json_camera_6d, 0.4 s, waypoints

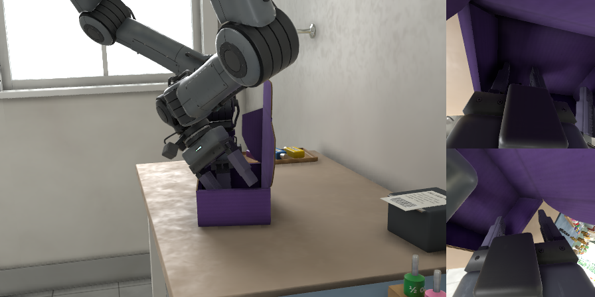R 26 81 1083, 58 81 -9, 66 -53 -53, 72. L 6 107 1236, 10 97 21, 1 21 -98, 45. Base. Camera 1182, -3 -98 -21
{"right": {"position": [0.026, 0.081, 1.083], "rotation": [0.478, -0.242, 0.845, 0.662, -0.533, -0.527], "gripper": 0.072}, "left": {"position": [0.006, 0.107, 1.236], "rotation": [0.995, -0.095, -0.014, 0.006, 0.207, -0.978], "gripper": 0.045}, "base": [0.000, 0.000, 0.000]}

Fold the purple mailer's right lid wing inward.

{"right": {"position": [0.024, 0.067, 1.081], "rotation": [0.478, -0.233, 0.847, 0.657, -0.546, -0.520], "gripper": 0.072}, "left": {"position": [0.006, 0.115, 1.240], "rotation": [0.994, -0.105, -0.015, 0.007, 0.204, -0.979], "gripper": 0.046}, "base": [0.000, 0.000, 0.000]}
